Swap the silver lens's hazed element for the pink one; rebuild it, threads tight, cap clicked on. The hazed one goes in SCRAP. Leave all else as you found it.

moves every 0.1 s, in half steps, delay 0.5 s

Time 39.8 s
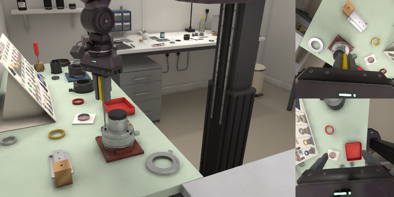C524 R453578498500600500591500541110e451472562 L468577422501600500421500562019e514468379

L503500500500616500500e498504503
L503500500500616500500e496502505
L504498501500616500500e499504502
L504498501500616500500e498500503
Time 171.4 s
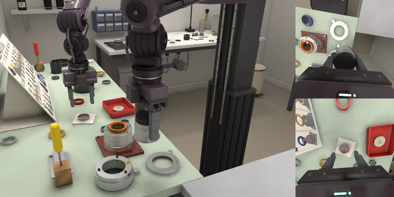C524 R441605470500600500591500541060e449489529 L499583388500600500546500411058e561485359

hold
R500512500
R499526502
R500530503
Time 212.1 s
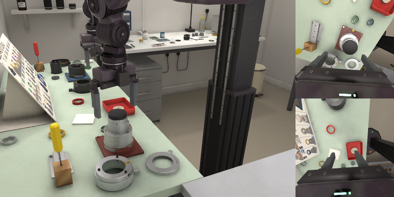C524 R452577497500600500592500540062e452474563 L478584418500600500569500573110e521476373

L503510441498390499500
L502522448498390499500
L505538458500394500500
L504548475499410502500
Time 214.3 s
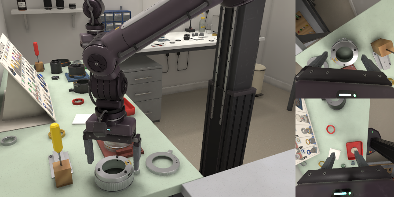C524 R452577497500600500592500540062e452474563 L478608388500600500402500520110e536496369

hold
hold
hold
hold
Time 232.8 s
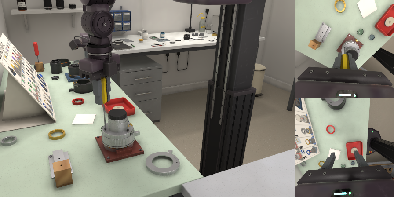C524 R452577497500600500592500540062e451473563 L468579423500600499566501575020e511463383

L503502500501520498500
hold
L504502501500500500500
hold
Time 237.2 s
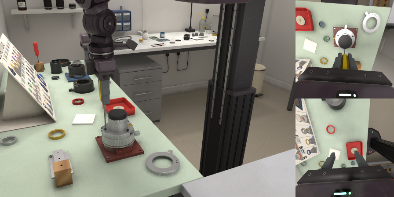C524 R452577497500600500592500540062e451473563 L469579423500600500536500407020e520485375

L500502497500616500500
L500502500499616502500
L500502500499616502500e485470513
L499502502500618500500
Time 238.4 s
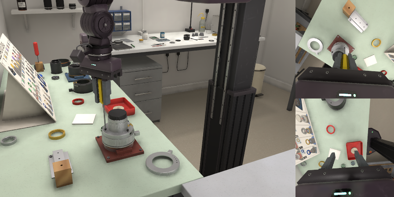C524 R452577497500600500592500540062e451473563 L468579422500600500421500561020e512466380

L505502504502616501500e496504505
L505502504500616500500e497508500
L506502502500616500500e498506499
L506502502501616498500e499504502
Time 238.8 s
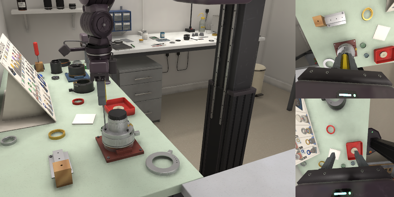C524 R452577497500600500592500540062e451474563 L468579422500600500498500600020e511463383

L507502501501618498500
L507502501500610500500
L506502499500568500500
hold
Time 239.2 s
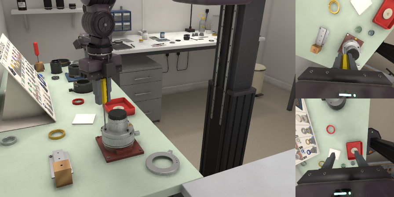C524 R452576497500600500592500540062e451474563 L468579423500600499577501564020e511463383

hold
hold
L503490500500496500500
L503480500500484500500
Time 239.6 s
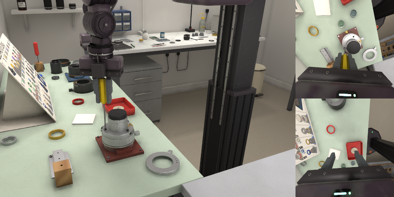C524 R452576497500600500592500540062e451474563 L469579423500600500598500482020e510460384

L502482501500444500500
L499494502500404500500
L498500499500388500500
L500500497500386500500
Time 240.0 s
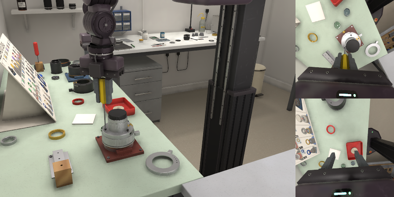C524 R452577497500600500592500540062e451474563 L469579423500600500596500472020e509459385

L500500497499384502500
L500500497499384502500
L501498498500384500500
L502498497500384500500
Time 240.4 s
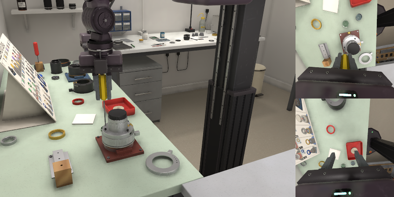C524 R452576497500600500592500540062e451474563 L468577423500600500597500524020e511461383

L502500497500386500500
L502500497499384502500e509526495
L502500497499384502500
L504500498500386500500
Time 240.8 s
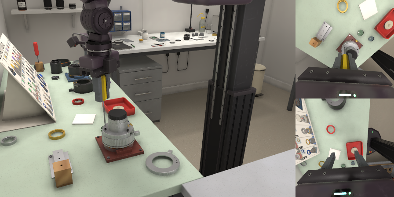C524 R452577497500600500592500540062e451474563 L468577423500600500542500591020e514469379

L507502498500384500500e508524496
L505500497500384500500
L506498499500384500500
L506498499500384500500e499504502
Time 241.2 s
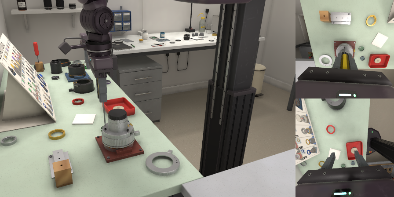C524 R452576497500600500592500540062e451473563 L468577422500600500456500590020e517476377

L506500499500384500500
L506498502500384500500e499502502
L506500502500384500500e499502502
L505500504500386500500e496496502
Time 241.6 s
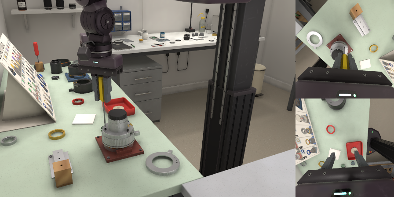C524 R452577497500600500592500540062e451473563 L468577421500600500403500522020e519481375

L505500504500384500500e495498503
L503498502500384500500e498504503
L503500502500384500500e498502503
L503500502500392500500
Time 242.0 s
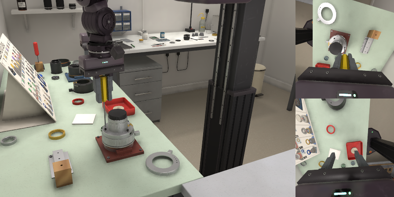C524 R452576497500600500592500540062e451473563 L469577421500600500421500438020e520483375

L503498502500434500500
hold
L503498500499496502500
hold
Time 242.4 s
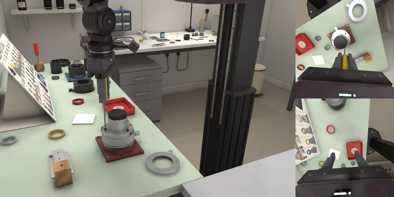C524 R452576497500600500592500540062e451474563 L469578422500600500499500400020e520483375

hold
L503506500
L503514500500508500500
L503510500500550500500e492490504
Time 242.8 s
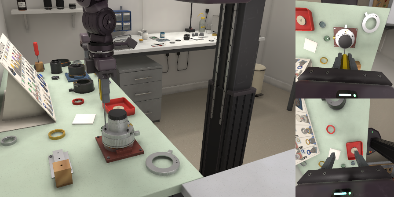C524 R452577497500600500592500540062e451473563 L469578422500600500538500408020e520484375

L502502497500594500500e492478501
L502502497500612500500
L502502497500616500500e488476506
L501502498500618500500
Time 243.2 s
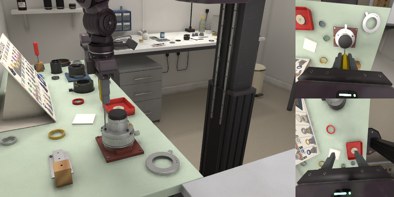C524 R452577497500600500592500540062e451473563 L469579422500600500538500408020e520485375

L500502497500618500500e485472509
L500502500500618500500
L500502500500618500500e482474514
L500502500499618502500
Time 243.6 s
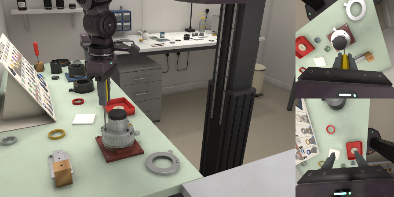C524 R452576497500600500592500540062e451474563 L469579422500600500470500405020e519481375

L499502502500616500500e482472516
L499502502500616500500
L500502503500616500500
L500502503502616501500e483468522
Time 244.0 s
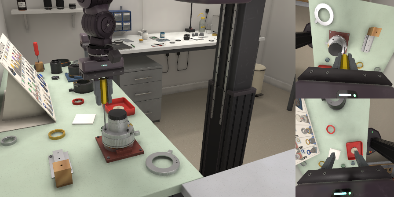C524 R452577497500600500592500540062e451474563 L469579421500600500406500465020e516475377

L500502503502618501500e485478519
L502502504500618500500e492494507
L502502504500616500500e496504502
L505502504502616501500e499506502
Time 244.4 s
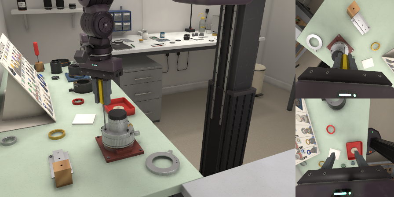C524 R452576497500600500592500540062e451474563 L468579422500600500414500551020e513468380

L505502504502618501500e499502502
L505502504502618501500e498502503
L505502504500616500500e496504505
L506502502500616500500e496504505
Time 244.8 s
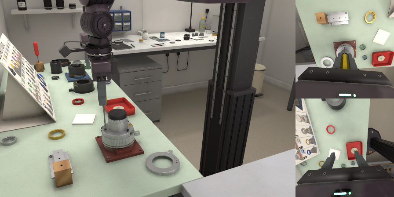C524 R452576497500600500592500540062e451473563 L468579422500600499487501599020e511463383

L506502502501616498500e499504502
L506502499501618498500
L507502501500610500500
L506502499500566500500
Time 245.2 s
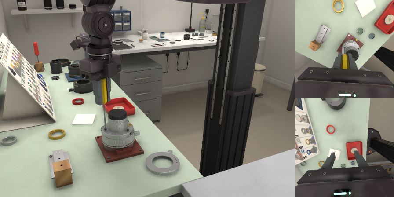C524 R452577497500600500592500540062e451473563 L468579423500600500569500572020e511463383

L504502501500522500500
hold
hold
L503490500503496500500
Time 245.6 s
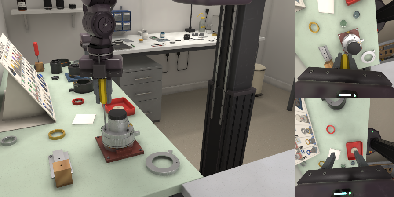C524 R452576497500600500592500540062e451474563 L469579423500600500600500491020e510462384

L503480500503484500500
L502484501500444500500e512526481
L499494502500404500500e513546477
L500498497500388500500
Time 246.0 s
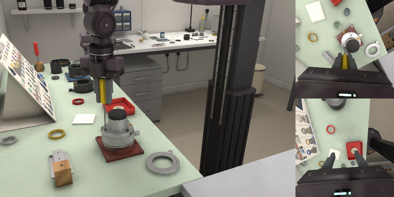C524 R452577497500600500592500540062e451474563 L469579423500600499596500472020e509459385

L498498496500384500500
L500500497500384500500
L500500500500384500500
L501500498500384500500
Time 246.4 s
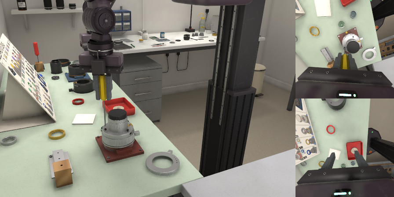C524 R452577497500600500592500540062e451474563 L469577423500600500600500502020e511461382

L502500497498386499500
L501500496498384499500e504516498
L502500497499384502500
L502500497499386502500e504520498
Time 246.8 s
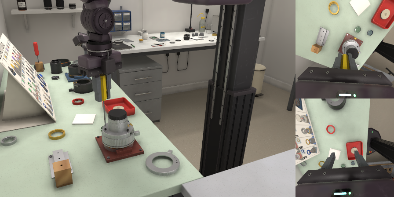C524 R452577497500600500592500540062e451474563 L468577423500600501561500579020e514469379

L506500499500384500500
L504498498500384500500
L507500498500384500500
L507500498500384500500e507520498
